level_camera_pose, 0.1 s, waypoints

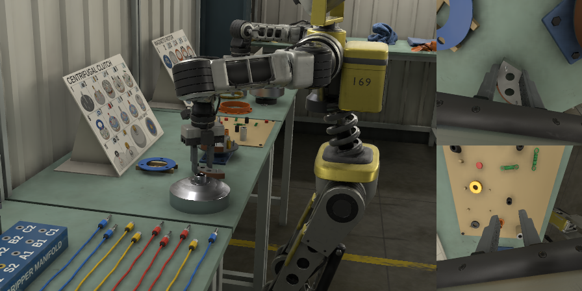R 82 422 1901, 0 100 0, 100 0 8, 31. L -30 547 1494, 0 100 0, 92 0 38, 33. Base. Camera 560, 1 31 95, 100 -3 0
R520606725500600500600500508031 L492637623500600500592500538033 B500500500

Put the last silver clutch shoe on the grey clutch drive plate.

R520605725500600500600500508031 L493630624500600500588500547000
